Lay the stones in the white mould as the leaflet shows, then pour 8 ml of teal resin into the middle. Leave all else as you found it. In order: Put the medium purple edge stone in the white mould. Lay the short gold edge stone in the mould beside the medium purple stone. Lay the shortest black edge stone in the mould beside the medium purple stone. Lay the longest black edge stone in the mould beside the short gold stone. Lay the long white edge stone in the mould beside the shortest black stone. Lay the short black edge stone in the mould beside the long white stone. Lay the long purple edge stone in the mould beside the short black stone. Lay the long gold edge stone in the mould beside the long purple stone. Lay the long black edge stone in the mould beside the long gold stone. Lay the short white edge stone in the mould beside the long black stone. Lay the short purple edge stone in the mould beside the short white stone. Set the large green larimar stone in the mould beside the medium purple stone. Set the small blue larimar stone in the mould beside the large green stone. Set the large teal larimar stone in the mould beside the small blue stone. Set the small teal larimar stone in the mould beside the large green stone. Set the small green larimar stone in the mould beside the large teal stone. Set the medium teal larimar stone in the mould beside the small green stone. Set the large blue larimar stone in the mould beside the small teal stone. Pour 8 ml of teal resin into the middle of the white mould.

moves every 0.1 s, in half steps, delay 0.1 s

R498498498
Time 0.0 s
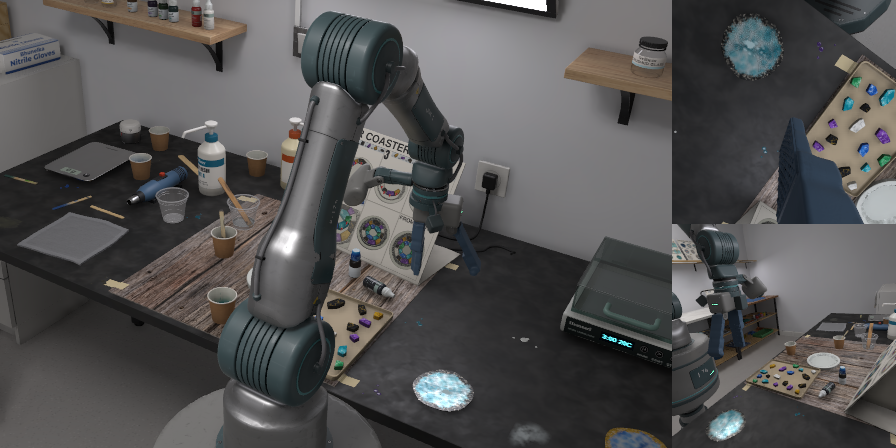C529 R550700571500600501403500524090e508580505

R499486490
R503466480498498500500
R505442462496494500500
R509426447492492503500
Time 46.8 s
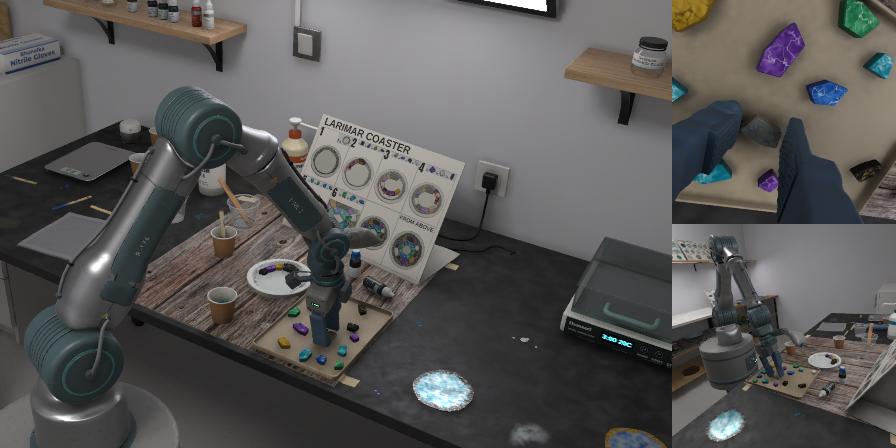C529 R511753594509597522538476589034e452621540

R498504498
hold
R498498498500500500495
hold
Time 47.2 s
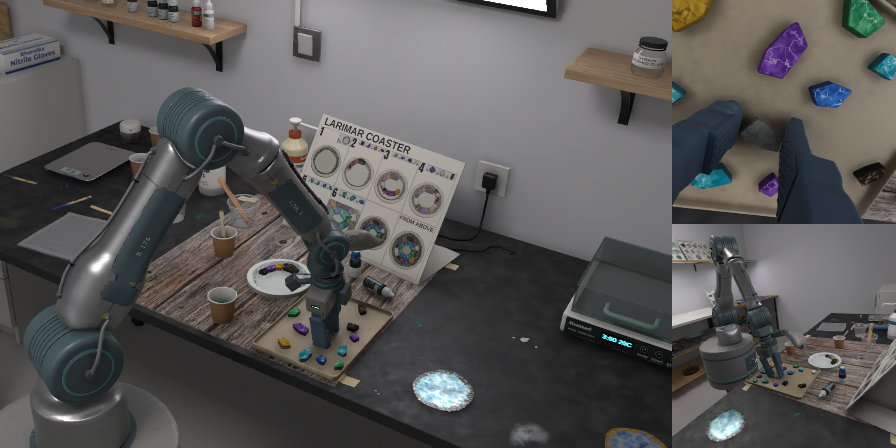C529 R511754594509597522538476589034e453622541

hold
hold
R498496500
R498482500500500500496
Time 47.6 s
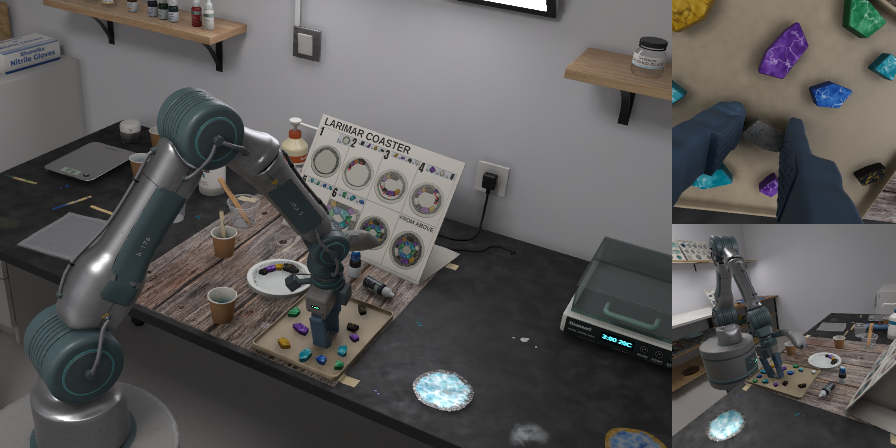C529 R511754594509597522538476589032e453622541

R498470500500498500500
R494472502500488500500
R489484509498474500500
R483492517496458500500
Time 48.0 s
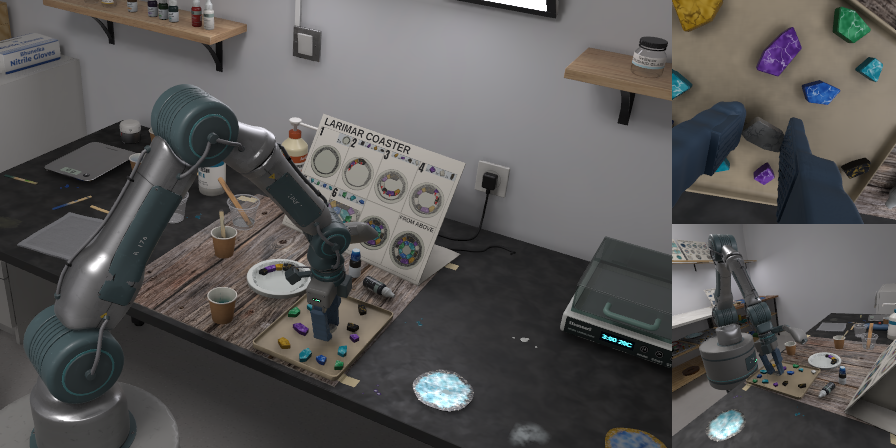C529 R511750594508597522533476592032e451620540

R478492524496444502500
R474492528496430502500
R472492532494420500500
R470492534494418500500
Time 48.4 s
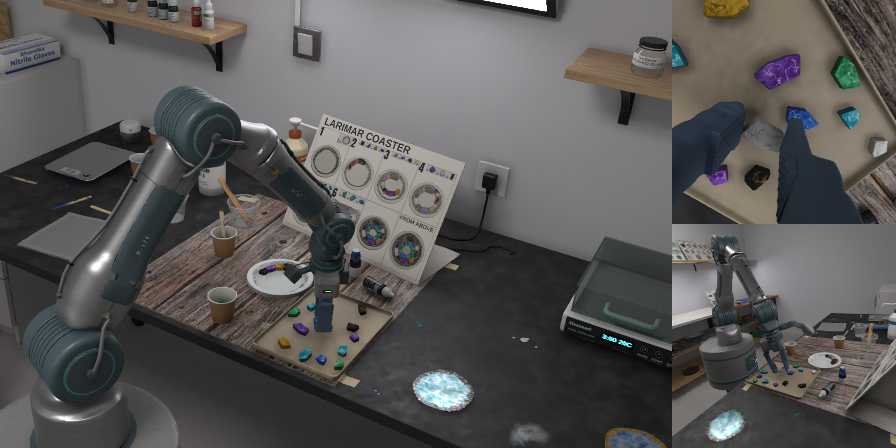C529 R506749600498598519488480597032e452622542

R468494534494418498500
R468494534496418498500
R468496532496418496500
R470496532496418496500
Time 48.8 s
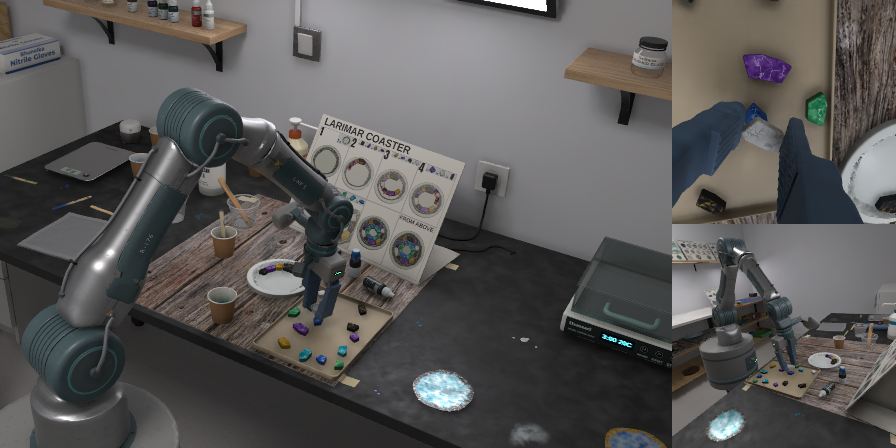C529 R499748608490599511432486572032e452625549

R470496534496418496500
R470496534498418494500
R470496532500418494500
R470496532500418494500
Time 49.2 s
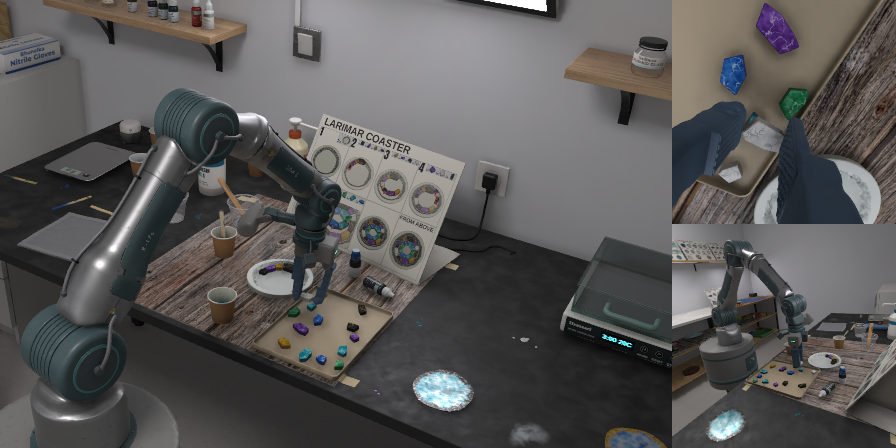C529 R493748615491600502402491518032e449627555

R470500534502418494500
R470500534502418494500
R470500532504418494500
R468500532506418494500
